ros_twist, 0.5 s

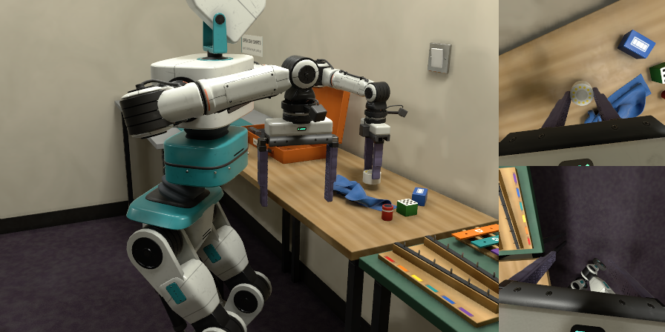R 400 -361 189, 0 0 -100, -87 -50 0, 128. L 489 275 54, 0 0 -100, 48 -87 0, 55. Base. Camera 644 -1345 576, -32 90 -30, 94 33 -1

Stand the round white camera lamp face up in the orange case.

right_twist: {linear: {x: 0.000, y: 0.000, z: 0.000}, angular: {x: 0.00, y: 0.00, z: 0.00}}
right_gripper: {position: 0.128}
left_twist: {linear: {x: -0.021, y: 0.020, z: 0.126}, angular: {x: 0.02, y: 0.00, z: -0.02}}
left_gripper: {position: 0.049}
cmd_vel: {linear: {x: 0.000, y: 0.000}, angular: {z: 0.000}}
